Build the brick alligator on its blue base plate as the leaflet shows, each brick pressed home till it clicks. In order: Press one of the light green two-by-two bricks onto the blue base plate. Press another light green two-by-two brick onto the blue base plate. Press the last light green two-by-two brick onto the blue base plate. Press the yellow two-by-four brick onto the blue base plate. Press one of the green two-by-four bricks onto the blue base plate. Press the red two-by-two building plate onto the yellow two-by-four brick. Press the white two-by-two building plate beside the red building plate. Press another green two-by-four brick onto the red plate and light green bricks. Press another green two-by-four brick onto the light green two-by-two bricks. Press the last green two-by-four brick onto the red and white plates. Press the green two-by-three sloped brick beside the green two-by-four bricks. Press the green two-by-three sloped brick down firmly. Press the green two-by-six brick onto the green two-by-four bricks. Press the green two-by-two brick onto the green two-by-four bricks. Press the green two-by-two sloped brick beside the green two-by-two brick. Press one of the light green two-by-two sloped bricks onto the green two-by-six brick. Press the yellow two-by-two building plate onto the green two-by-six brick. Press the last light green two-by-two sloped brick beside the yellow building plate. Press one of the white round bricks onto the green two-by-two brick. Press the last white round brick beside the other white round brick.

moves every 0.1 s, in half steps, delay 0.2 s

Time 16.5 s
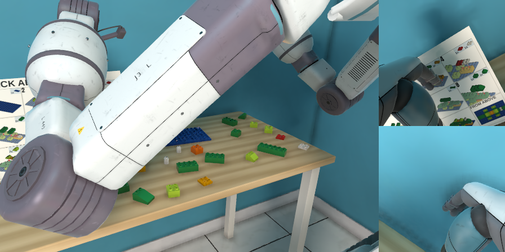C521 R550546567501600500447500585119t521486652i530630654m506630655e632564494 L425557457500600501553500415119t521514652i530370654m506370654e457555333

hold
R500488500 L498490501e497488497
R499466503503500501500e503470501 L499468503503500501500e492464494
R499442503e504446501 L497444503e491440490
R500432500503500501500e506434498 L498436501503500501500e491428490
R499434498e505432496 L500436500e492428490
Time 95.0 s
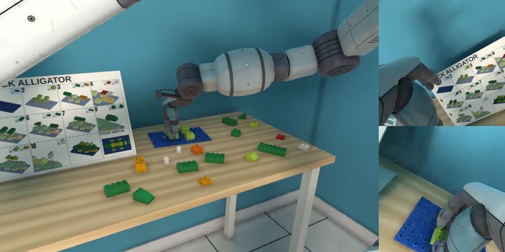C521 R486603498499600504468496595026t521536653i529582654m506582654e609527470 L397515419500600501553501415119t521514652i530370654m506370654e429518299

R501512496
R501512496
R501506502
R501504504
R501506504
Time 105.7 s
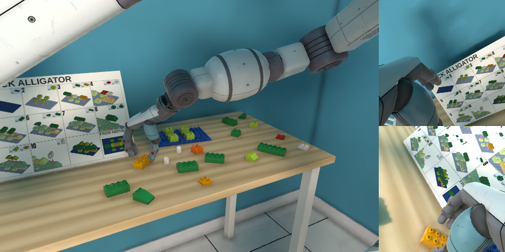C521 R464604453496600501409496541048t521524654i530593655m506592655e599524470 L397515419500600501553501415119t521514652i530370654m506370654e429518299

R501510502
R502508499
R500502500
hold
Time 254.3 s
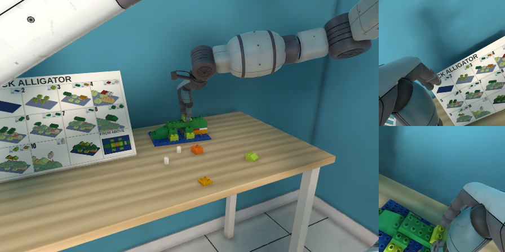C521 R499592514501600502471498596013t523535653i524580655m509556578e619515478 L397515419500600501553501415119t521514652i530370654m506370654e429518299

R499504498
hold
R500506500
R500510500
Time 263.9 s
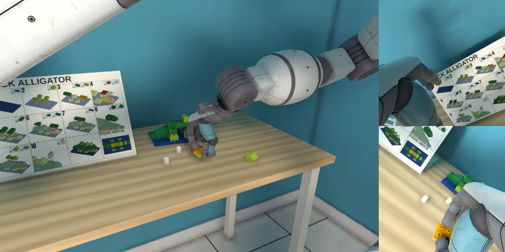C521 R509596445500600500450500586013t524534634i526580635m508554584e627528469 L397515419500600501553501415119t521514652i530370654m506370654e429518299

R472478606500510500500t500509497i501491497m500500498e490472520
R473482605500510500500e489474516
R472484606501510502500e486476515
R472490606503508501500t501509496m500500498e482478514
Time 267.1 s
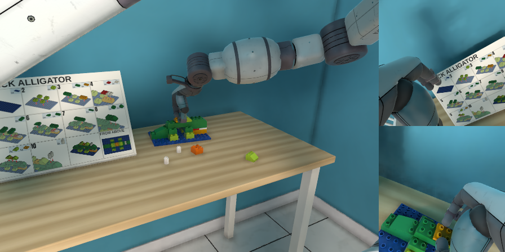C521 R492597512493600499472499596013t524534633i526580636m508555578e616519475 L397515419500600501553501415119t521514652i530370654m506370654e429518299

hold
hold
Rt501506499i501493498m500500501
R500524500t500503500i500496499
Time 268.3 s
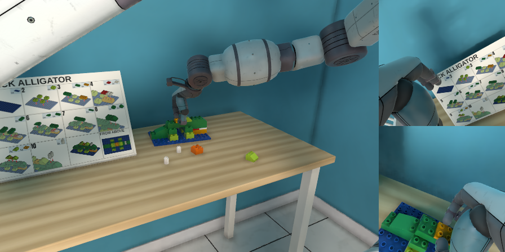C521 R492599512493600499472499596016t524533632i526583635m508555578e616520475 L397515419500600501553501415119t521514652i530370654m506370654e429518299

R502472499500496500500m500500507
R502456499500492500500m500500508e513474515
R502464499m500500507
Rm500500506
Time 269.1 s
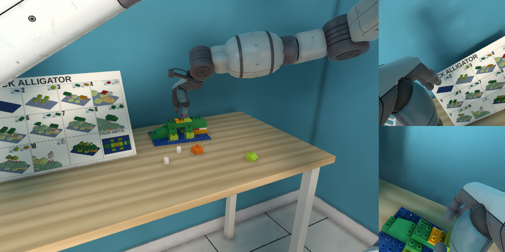C521 R492592512493600499469499595027t524526633i525590635m508554592e618516477 L397515419500600501553501415119t521514652i530370654m506370654e429518299

Rt500500502i499502503
R500500500t501494510i498510512
Rt501480518i497524518
Rt499469517i498530514
Rt499469507i499523505
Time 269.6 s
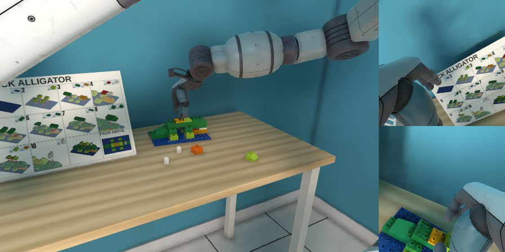C521 R492591512493600499469499595028t524525635i524592637m508554593e618516477 L397515419500600501553501415119t521514652i530370654m506370654e429518299

Rt497481500
Ri500505498
Rt498497499i500503499
hold
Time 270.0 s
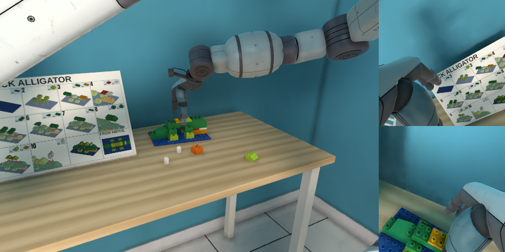C521 R492591512493600499469499595081t524489653i521626654m508554593e618516477 L397515419500600501553501415119t521514652i530370654m506370654e429518299

hold
R503478497500496500500t499506501i500491502
R508460493500490500500t499510502i500488502
R520460485500478500500t500512501i500487501
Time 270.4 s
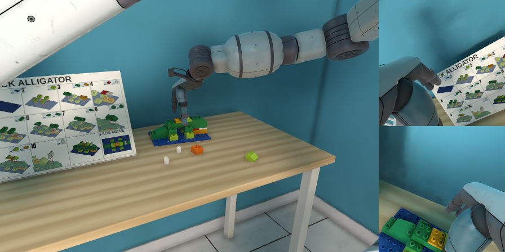C521 R492591512493600499469499595085t522486652i521629653m508554593e618516477 L397515419500600501553501415119t521514652i530370654m506370654e429518299

R536480476499468498500t500512500i500489500
R544494469499462498500t500511500i500490500e569474511
R544496469502460499500t500510500i500490500e568470509
R544500469500458500500t500511500i500489500
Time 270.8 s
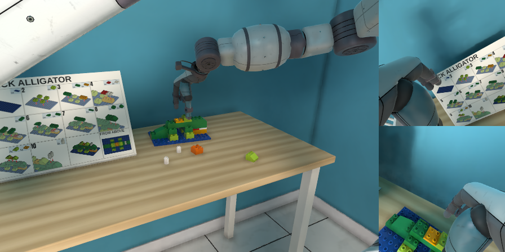C521 R496585509494600499456499590064t521500653i521613654m508554593e625512479 L397515419500600501553501415119t521514652i530370654m506370654e429518299

R544498469500458500500t500511500i500489500
R544500469500460500500t500511500i500489500
R544502467500460500500t500510500i500495500
R544504467499460498500t500498500i500499500
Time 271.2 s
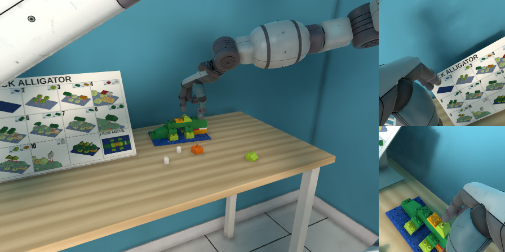C521 R505584502495600498432498573044t521513653i521600654m508554593e639506481 L397515419500600501553501415119t521514652i530370654m506370654e429518299

R544504469499460498500t500501500i500495500m500500499
R544504469500460500500t500499500i500499500m500500501e544458505
R544504469498458501500t500505500i500498500m500500501
R543504469498458501500t500502500i500498500
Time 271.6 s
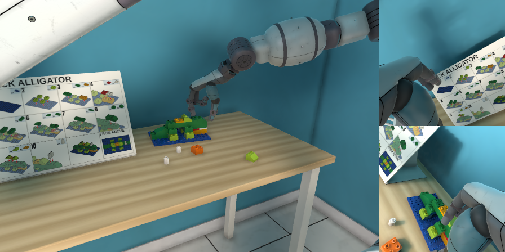C521 R514585495496600498414498551036t521518653i521594655m508554592e650501481 L397515419500600501553501415119t521514652i530370654m506370654e429518299

R544506469500460500500t501507499i501492499m500500498
R544508469500460500500t500502500i500500501m500500499
R544506469500460500500i500502500m500500501
R543508469500460500500m500500501
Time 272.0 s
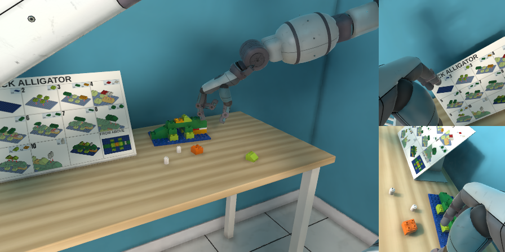C521 R522585489496600498404497528031t521522653i522591655m508554593e657492482 L397515419500600501553501415119t521514652i530370654m506370654e429518299

R543510469500460500500
R543510469500460500500
R543510469500460500500
R542514467499458498500
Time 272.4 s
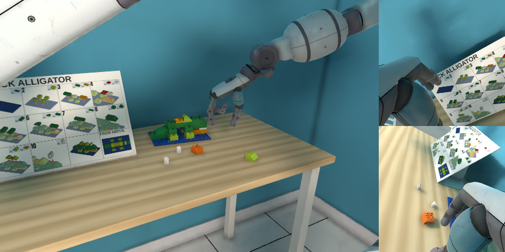C521 R532587482497600498400497496029t521523653i522592654m509554593e662485482 L397515419500600501553501415119t521514652i530370654m506370654e429518299

R542514467499458498500
R543516469500460500500e513506494
R543518469500460500500
R541520470500460500500
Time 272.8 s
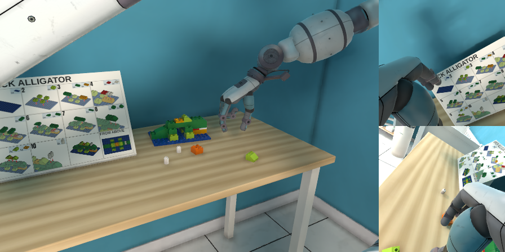C521 R540589475497600498405497468030t521523653i522592654m509554593e665484481 L397515419500600501553501415119t521514652i530370654m506370654e429518299

R539522470500458500500
R537530473498458501500
R532536477498460501500
R520538485499470498500e480518502
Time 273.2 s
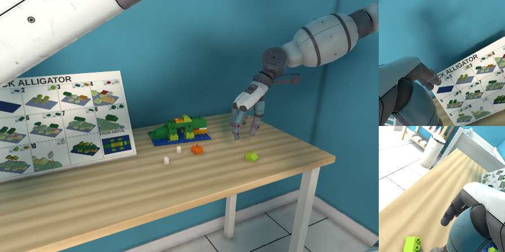C521 R549593469497600498418496442030t521523653i522592654m509554593e668486479 L397515419500600501553501415119t521514652i530370654m506370654e429518299

R508536493501478497500e475514506
R501524497e482510504
R501514497e492508501
R500502500500500500500e498500501
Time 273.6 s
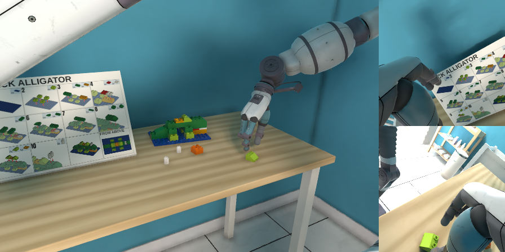C521 R553600466497600497434496425030t521523653i522592654m509554593e665490479 L397515419500600501553501415119t521514652i530370654m506370654e429518299

hold
hold
hold
hold
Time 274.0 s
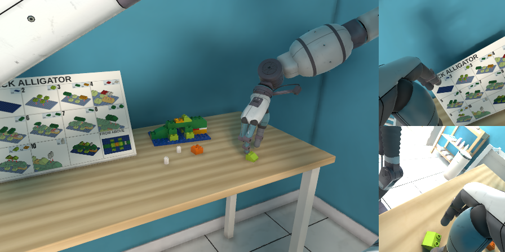C521 R554602465497600497435496424030t521523653i522592654m509554593e664491479 L397515419500600501553501415119t521514652i530370654m506370654e429518299

hold
R503516497500498500500
R507530496500496500500
R505534496
R502524499
R499516498
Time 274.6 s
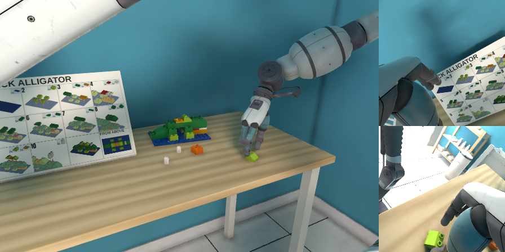C521 R554605465498600497436496423030t521523653i522592654m509554593e663493479 L397515419500600501553501415119t521514652i530370654m506370654e429518299

R500512500
hold
R500502500
hold
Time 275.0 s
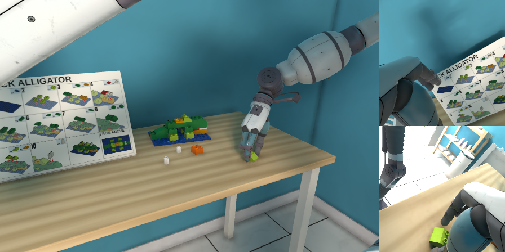C521 R554608465498600497436496423030t521523653i522592654m509554593e662495479 L397515419500600501553501415119t521514652i530370654m506370654e429518299

hold
Rt500504500i500497500
Rt500508500i500494500
Rt500511500i501491500
Rt500512500i501490500
Rt500507500
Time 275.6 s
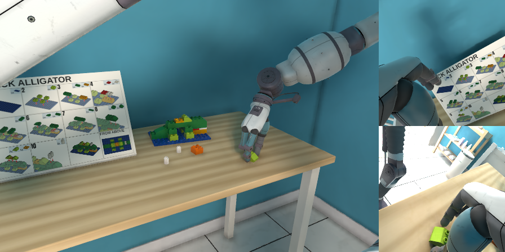C521 R554609465498600497436496423025t521526653i522589654m509554593e662495479 L397515419500600501553501415119t521514652i530370654m506370654e429518299

Rt501506499i501494499m500500499
Rt501515495i502485495m500500496
Rt502524492i504477492
R500496500m500500496
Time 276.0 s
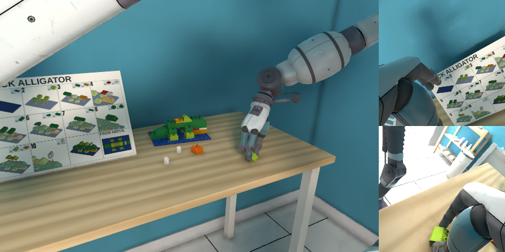C521 R554609465498600497436496423014t521534654i523582655m509554592e662495479 L397515419500600501553501415119t521514652i530370654m506370654e429518299

R500490500t503525492i504477492m500500496
R500476500500504500500m500500496
R498458501500510500500m500500496e516474503
R490448508500518500500e520468504
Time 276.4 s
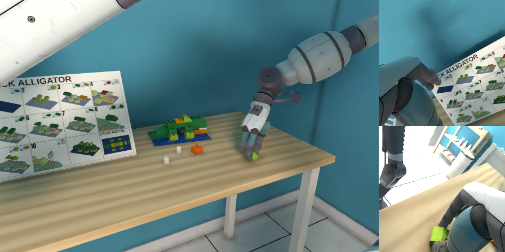C521 R554608465498600497436496423012t521535653i524581654m509554587e663495479 L397515419500600501553501415119t521514652i530370654m506370654e429518299

R479450513498530501500m500500496e518470503
R466460519498538501500
R461466528500540500500m500500497
R456474527500540500500m500501498
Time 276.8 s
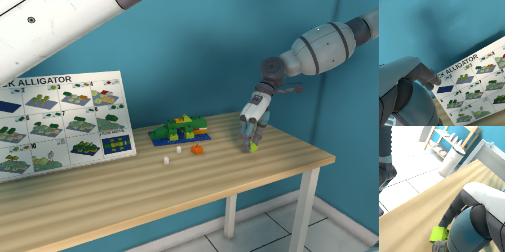C521 R552599466497600497427496432012t521536653i524581654m509554583e666489479 L397515419500600501553501415119t521514652i530370654m506370654e429518299

R454478528501540502500
R452482528501540502500
R453484530501540502500
R453484530501540502500e477484514
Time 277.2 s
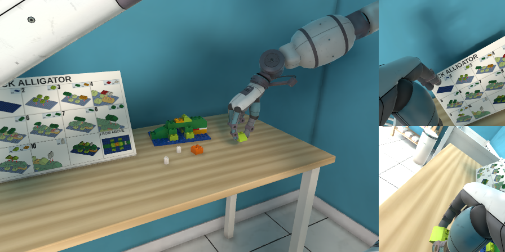C521 R543593472497600498410496456012t521536653i524581654m509555579e665486481 L397515419500600501553501415119t521514652i530370654m506370654e429518299

R452486528501540502500e477492512
R451488529500540500500
R451490531500540500500
R451490531503542501500
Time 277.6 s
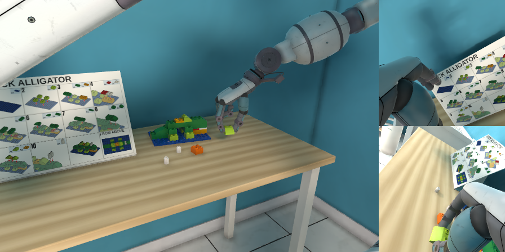C521 R535590477496600499402496479012t521536653i524581654m509555579e661483483 L397515419500600501553501415119t521514652i530370654m506370654e429518299

R451492531503542501500
R451494531502542499500
R451494531502540499500
R451496531502540499500
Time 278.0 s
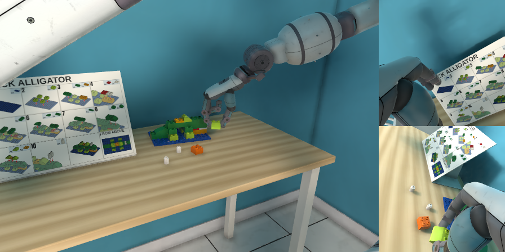C521 R524588484496600500401496512012t521536653i524581654m509555579e657490483 L397515419500600501553501415119t521514652i530370654m506370654e429518299

R451496531502540499500t504524493m500501499
R451496531503542501500
R451498531503542501500e448538494
R451500529502540499500
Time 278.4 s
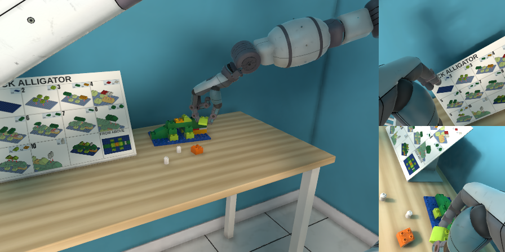C521 R515586490497600500407497536012t521536653i524581654m509555579e649500482 L397515419500600501553501415119t521514652i530370654m506370654e429518299

R449498531502540499500
R451502529501542497500
R451502531501542497500
R450500533502540499500
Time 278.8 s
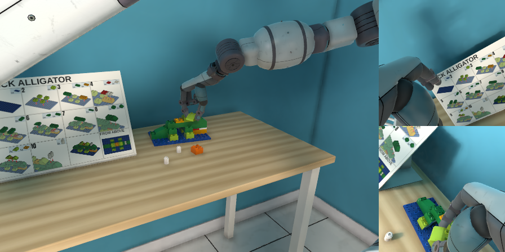C521 R503585497496600502423496564013t522535653i524581654m509556578e638506481 L397515419500600501553501415119t521514652i530370654m506370654e429518299

R451504531502540499500e422526492
R451506529502542499500e417522491
R449506531501542497500
R458514526501536497500
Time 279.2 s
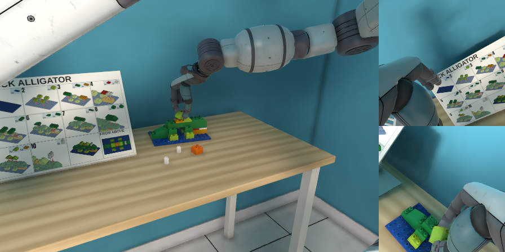C521 R493586503497600502445497583013t522535653i524581654m509556578e624513479 L397515419500600501553501415119t521514652i530370654m506370654e429518299

R473524515501524497500
R489526506504514499500
R497516503
R501506502502502499500
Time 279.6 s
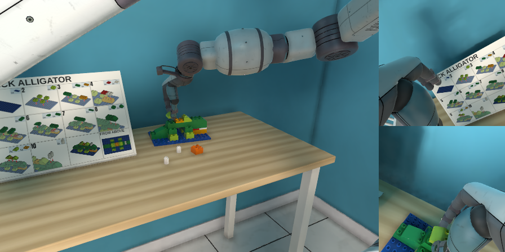C521 R485587508498600503465497594013t522535653i524581654m509556578e609517476 L397515419500600501553501415119t521514652i530370654m506370654e429518299

hold
hold
hold
hold
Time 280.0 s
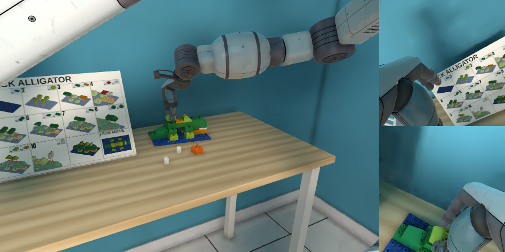C521 R484590509499600504469496595013t522535653i524581654m509556578e607518475 L397515419500600501553501415119t521514652i530370654m506370654e429518299

R499504503499502498500t504525492i503477493
R499508503499506496500
R498508501
R498506501499502498500
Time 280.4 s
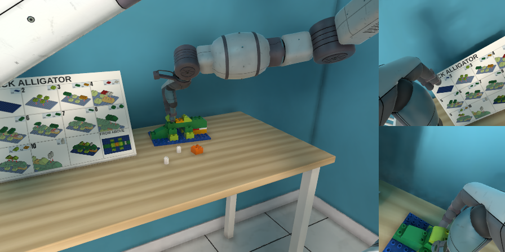C521 R484591509499600504470496595013t522535653i523581654m509556578e607518475 L397515419500600501553501415119t521514652i530370654m506370654e429518299

R503506501
hold
R504502499
R504502501
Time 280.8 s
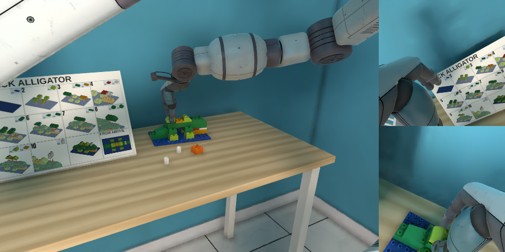C521 R484592509501600503472497596013t522536653i523581654m509556578e605519475 L397515419500600501553501415119t521514652i530370654m506370654e429518299

R503502503
R499502504
hold
R496502501
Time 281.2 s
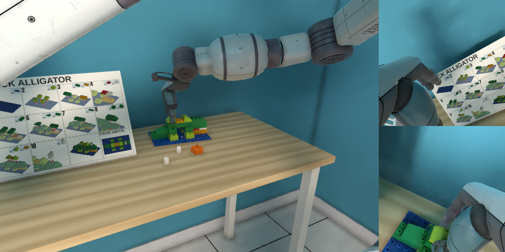C521 R484592509501600503471497596013t522536653i523581654m509556578e606519475 L397515419500600501553501415119t521514652i530370654m506370654e429518299

R497502499
R499502498
R501504497
R502506499
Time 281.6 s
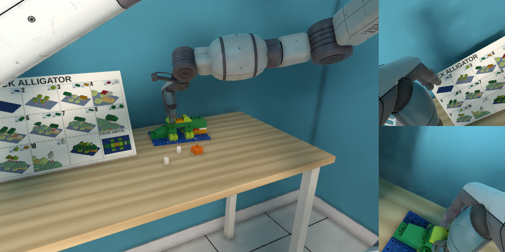C521 R484592510501600503472497596013t522536653i523581654m509556578e605519475 L397515419500600501553501415119t521514652i530370654m506370654e429518299

R502510499
R500516500
R500524500
R502532499e495506497
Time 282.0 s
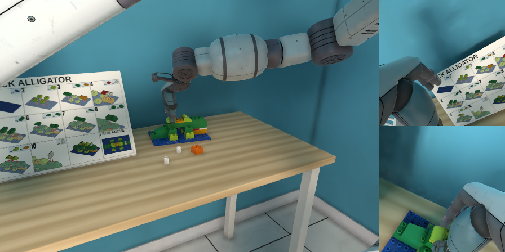C521 R484592509501600503471497596013t522536653i523581654m509556578e605519474 L397515419500600501553501415119t521514652i530370654m506370654e429518299

R502528499t502524492i504476492
hold
hold
hold
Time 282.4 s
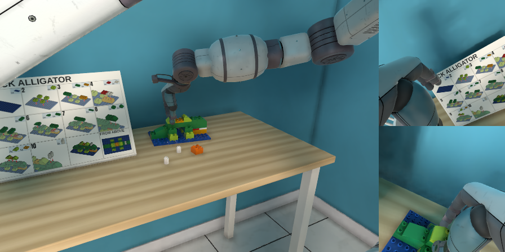C521 R484594509500600504472496596013t521536652i523581654m509556578e605519474 L397515418500600501553501415119t521514652i530370654m506370654e430518298

R500512500t502518495i503482495
R500502500500500500500t501506499i501494499
R498500501t500499500i500499500
Ri500500499
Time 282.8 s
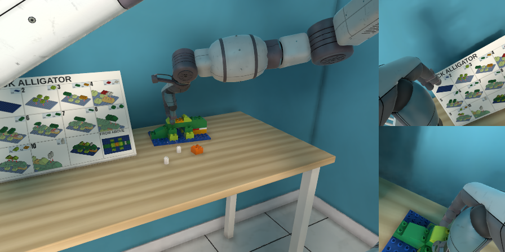C521 R484594509501600504472497596013t521536652i523581654m509556578e605519474 L397515419500600501553500415119t521514652i530370654m506370654e429518298

R500500500t500499500i500501500
hold
R500496500t500498500i499502500
R500490500t500493500i499507500m500499504
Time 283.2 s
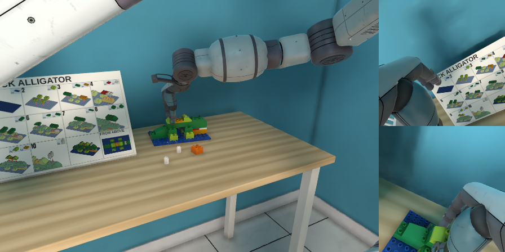C521 R484593509500600504472496596017t521533653i523584654m509556578e605519475 L397515419500600501553501415119t521514652i530370654m506370654e429518299

R499472498t501491500i499509500m500498509
R501460491i499506500m500498509
R511462463m500499508e517490507
R519480431500498500500m500500506e526502502
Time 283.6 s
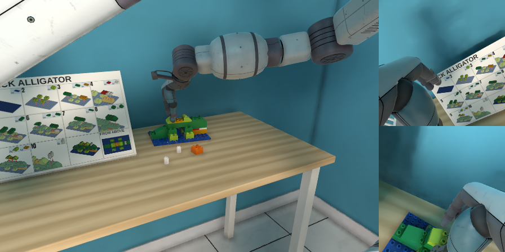C521 R484589509500600504472496596027t521526653i522591654m509554585e606518475 L397515419500600501553501415119t521514652i530370654m506370654e429518299

R525500408501498502500e527516493
R525514403e525526487
R525528403502498499500e519530481
R523542410500498500500e514534479
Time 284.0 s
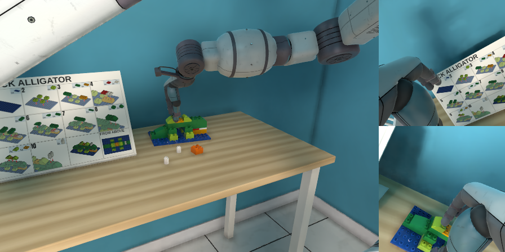C521 R488586495499600505471495596029t522524653i522592654m509554592e610518476 L397515419500600501553501415119t521514652i530370654m506370654e429518299

R517548431m500500501e510532478
R512552454500500500500e506528479
R506548475e501522485
R501538489
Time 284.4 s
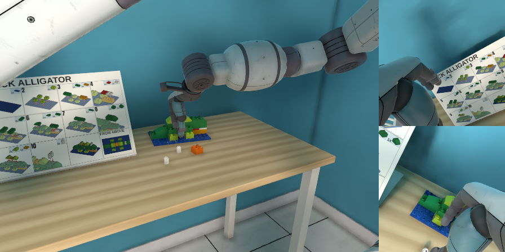C521 R492593479498600505470494595029t522524653i522592654m509554593e614525472 L397515419500600501553501415119t521514652i530370654m506370654e429518299

R501526497
R500510500
hold
hold
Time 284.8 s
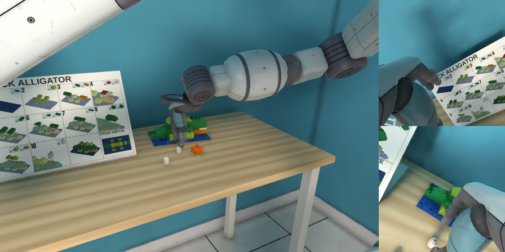C521 R493600477498600506470494595029t522524653i522592654m509554593e614528469 L397515419500600501553501415119t521514652i530370654m506370654e429518299

R500506500i500499500
R498508501t500504501i501496501
R498508501t500508501i501492501
R498506501t500504500i501495500
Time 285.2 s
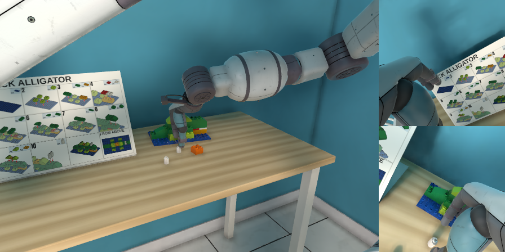C521 R493601477498600506470494595029t522524653i522592654m509554593e614529469 L397515419500600501553501415119t521514652i530370654m506370654e429518299

R500514500t499504500i500494500
R500524500t500501499i500496499
R502528499t500508499i501490498m500500498
R500522500t500501500i500499500m500501500
